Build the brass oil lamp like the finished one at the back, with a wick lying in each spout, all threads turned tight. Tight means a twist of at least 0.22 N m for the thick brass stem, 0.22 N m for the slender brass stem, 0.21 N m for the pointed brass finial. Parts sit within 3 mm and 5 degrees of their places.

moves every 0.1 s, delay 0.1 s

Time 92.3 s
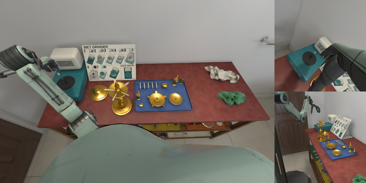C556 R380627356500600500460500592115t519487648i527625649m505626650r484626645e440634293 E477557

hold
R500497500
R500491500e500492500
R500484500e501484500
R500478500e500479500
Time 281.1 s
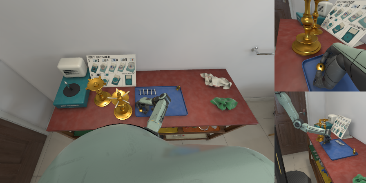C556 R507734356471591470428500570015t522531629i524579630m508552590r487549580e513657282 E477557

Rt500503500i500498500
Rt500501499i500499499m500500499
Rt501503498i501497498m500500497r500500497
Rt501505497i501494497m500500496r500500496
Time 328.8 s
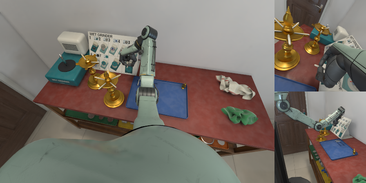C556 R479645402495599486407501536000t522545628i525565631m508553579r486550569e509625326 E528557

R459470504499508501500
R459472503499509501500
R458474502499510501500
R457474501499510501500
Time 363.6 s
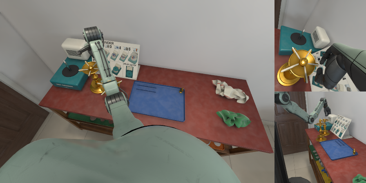C556 R431639408506600503442501581005t522539629i524574631m508552589r487549580e475628317 E528557

R512499505497501504500
R506500502498501502500
hold
R500500500
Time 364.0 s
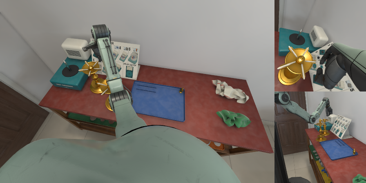C556 R435639410500600499443501582005t522539629i524574631m508552589r487549580e480628320 E528557

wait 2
Rt500496505i499506507m499500505
Rt500483516i498520517m498505525
Rt499465520i500537519m497530550
Rt498456514i506540512m499558554
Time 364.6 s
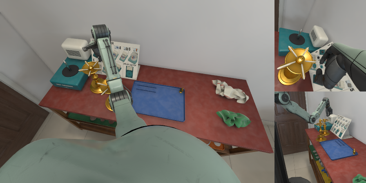C556 R435638410500600499443501582013t522534635i523581639m507552596r487549580e480627320 E528557

Rt499468505i505528502m502567535
Rt498482498i507514498
Rt499492498i504505498m502523500
Rt499496499
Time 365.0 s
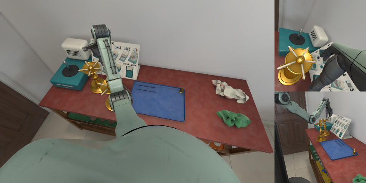C556 R435638410501600499443501582108t521491649i528619651m508618650r487549580e480627320 E528557

hold
hold
R510499499501500501500t500502500i500502499m500498500
R520499497502500501500t500505501i500499499m500494500
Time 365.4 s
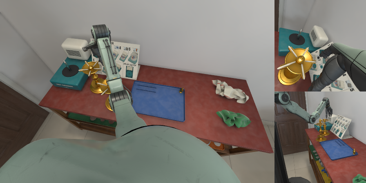C556 R435638410500600499443501582115t520487648i530620651m508625650r487549580e480627320 E528557

R529499496504501501500t500508501i500496499m500491500
R537500495506502502500t500509500i501495498m500489500
R545501495509502503500t499511500m500489500
R551503496512502503500t499511500i501495499m500489500
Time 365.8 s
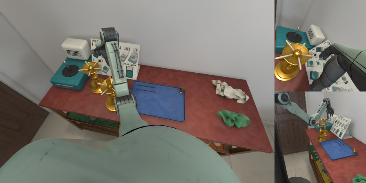C556 R447638408498600506445494583101t520495649i530613651m508617650r487549580e487634316 E528557

R554506496514502503500t500511500i500493500m500489500
R554509495515502502500t500511500i500490500m500489500
R554511495515502501500t500511500i500489500m500489500
R554513494514501501500t500511500i500489500m500489500
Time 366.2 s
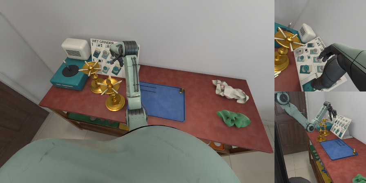C556 R473641407494595530448471581073t520510648i531604650m508601650r487549580e503650300 E528557

R553515493513501500500t500511500i500489500m500494500
R552516493512502498500t500503500i500495500m500495500
R551516492510502497500t500502500i500495500m500496500
R551516491508502497500t500502500i500497500
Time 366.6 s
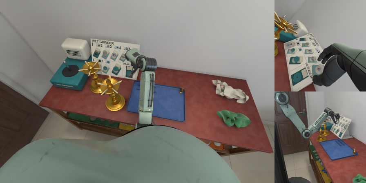C556 R494646405495588547449458575053t519520649i531593650m508593650r487549580e510656288 E528557

R551517491505503497500t500505500i500496500r500500499
R550517491502504497500t500500501i500499500r500499500
R550518490499505497500t500501500i500499500r500499500
R550518490496506497500r500500501
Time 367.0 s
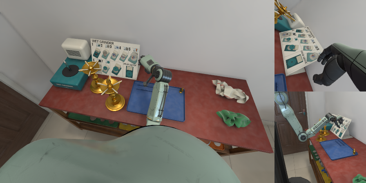C556 R517653402501584554451453573048t519523649i531589650m508590650r487548579e516660278 E528557

R550518491493507498500
R550516491491507499500
R550517491490507499500i500501500
R550517492488508500500
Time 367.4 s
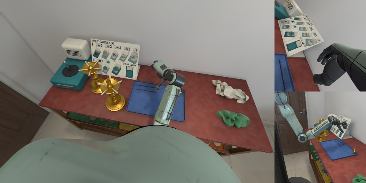C556 R539661397507589546457461581047t519523649i531589650m508589650r487548580e521659278 E528557

R550517492486508502500
R551517493486508504500
R550519493486508504500
R549520493486507504500
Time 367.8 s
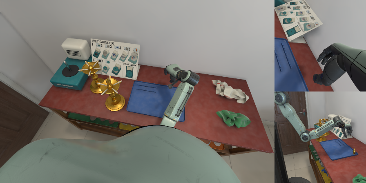C556 R565670392508597524469479593048t519523649i531590650m508589650r487548580e533653286 E528557

R546520494488506505500
R542521494490506505500
R534520495493505503500
R526518496496504502500
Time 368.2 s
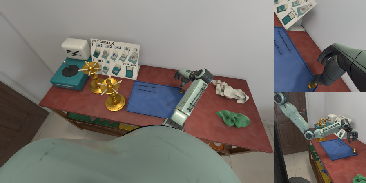C556 R584680388501600506479494598048t519523649i531590650m508589650r487548580e544646291 E528557

R518516497497503501500
R512513498
R506507499500501499500
hold
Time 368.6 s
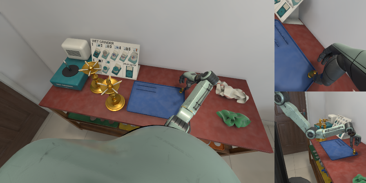C556 R591686387499600502482497598048t519523649i531590650m508589650r487548580e547644292 E528557

hold
hold
R500500501
R500504501
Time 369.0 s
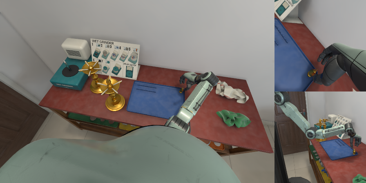C556 R592687387500600503483497599048t519523649i531590650m508589650r487548580e547644292 E528557

R501510501
R500517501
R500521500
R500522500
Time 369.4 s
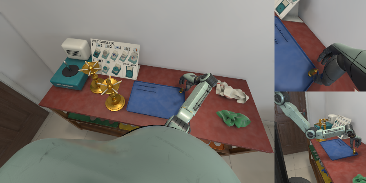C556 R592691388500600503483497599048t519523649i531590650m508589650r487548580e547644292 E528557

R501520500
R500516500500500500500
R500511500
R500507500
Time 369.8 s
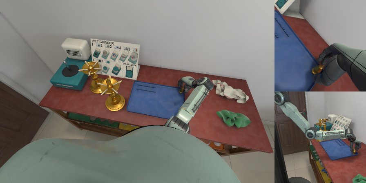C556 R592701388499600502483497599048t519523649i531590650m508589650r487548580e546645292 E528557

hold
hold
hold
Rt500503500i500496500m500497500
Rt500505500i500495500m500496500
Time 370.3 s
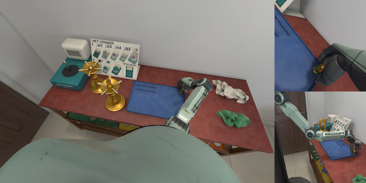C556 R592702388500600503483497599048t519523649i531590650m508589650r487548580e546645292 E528557

Ri500495500m500496500
Rt500504500i500495500m500496500
Rt500504500i500495500m500496500
Ri500495500m500496500
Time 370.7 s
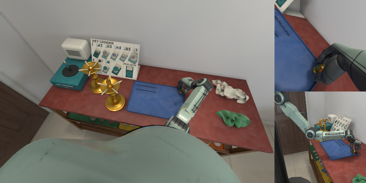C556 R592702388500600503483497599036t520528649i531583650m508584650r487548580e546645292 E528557

Rt500504500i500495500m500496500
Rt500504500i500495500m500496500
Rt500504500i500495500m500496500
Rt500504500i500495500m500496500
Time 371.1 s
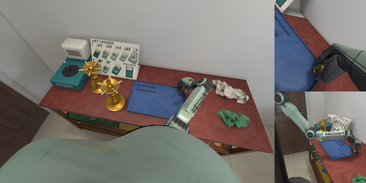C556 R592702388500600503483497599027t520532649i531577650m508579650r487548580e546645292 E528557

Rt500499500i500494500m500496500
Rt500499500i500500499m500495500
Rt500504499i499498499m500500499r500500499
Rt501511498i499498499m500500499r500500497
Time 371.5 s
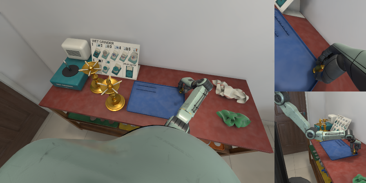C556 R592702388500600503483497599025t519531649i531574650m508575650r487548580e546645292 E528557

Rt501514497i499495499m500499499r500500496
Rt501509498
R500499500m500497499r500500496
R500496500i499494498
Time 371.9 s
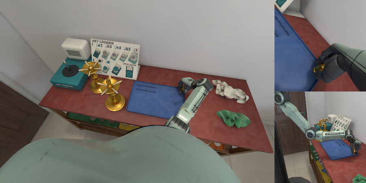C556 R592702388500600503483497599023t519534649i531575650m508577650r487548576e546645292 E528557

R500492500t501508498r500500497
R500487500r500501497
R498482500t501509498m500496499r500501497
R496477501500498500500t501510498i499494499r500501497
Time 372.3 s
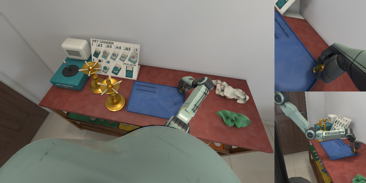C556 R592698387500600503483497599023t519534648i531575650m508577649r487549572e546645292 E528557

R490474502500496500500t501511497i499493498r500501497
R481471503500494500500m500496498r500501497
R469470504499492501500
R460470506499491501500r500501498
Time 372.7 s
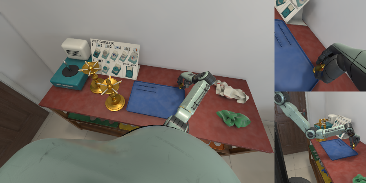C556 R583684389499600503474497597022t519534648i531574650m508576649r487550568e544645293 E528557

R455471507500490500500
R453472507500490500500
R451473507500489501500
R451475507499489501500
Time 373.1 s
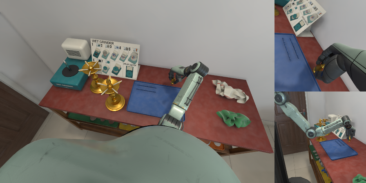C556 R565673391500600503462497592022t519534648i531574650m508576649r487551567e539646295 E528557

R451476507499489501500
R450477507500489501500
R450477506500489501500
R450477506500488500500
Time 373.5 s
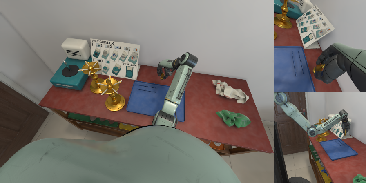C556 R543663394499600502447498585022t519534648i531574650m508576649r487551567e533645300 E528557

R450478506500487500500
R449479505500487501500
R449478505500487501500
R450479504500487501500
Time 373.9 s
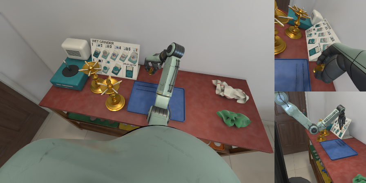C556 R521653397499600502431498573022t519534648i531574650m508576649r487551567e526643306 E528557

R450480504500487501500
R449480504500486501500
R449481504500485500500
R449482503499485500500
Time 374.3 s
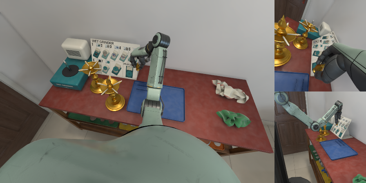C556 R495644399499600502416498554022t519534648i531574650m508576649r487551567e515636316 E528557

R448483503500485501500
R447484503500484501500
R447485503500484501500t502511498i499493498
R448486503500484501500
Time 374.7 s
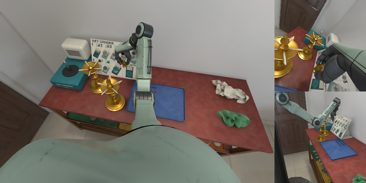C556 R475638400498600500406498535022t519534648i531574650m508576649r487551567e508630322 E528557

R447488503500484500500
R447489503500484500500
R446491502500483501500
R446493502501483501500
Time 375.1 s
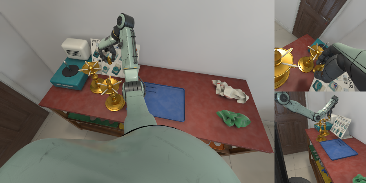C556 R448633401498600499400498507022t520534649i531574650m508576649r487551567e492617331 E528557

R448495502501483501500
R451498503501484501500
R457501503501486501500
R464503502500488501500
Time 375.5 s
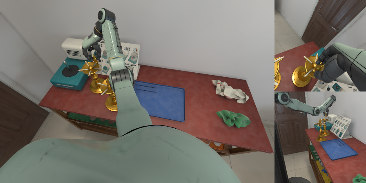C556 R428632402498600499401498484022t520534649i531574650m508576649r487551567e482606334 E528557

R473504502500491500500
R481505502501493500500
R489504501501496501500
hold
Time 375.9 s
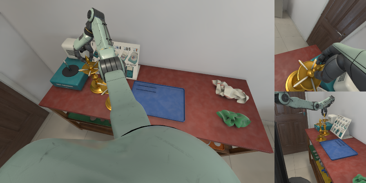C556 R417634403498600499404498471022t520534649i531574650m508576649r487551567e474592337 E528557

hold
R501499500
hold
R501502500
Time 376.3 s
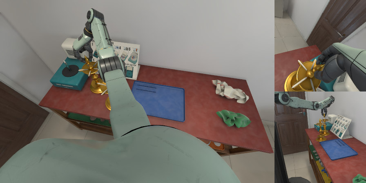C556 R416635403498600499404497471022t520534649i531574650m508576649r487551567e473591337 E528557

R501507501
R502510501
R502509500
R501507499
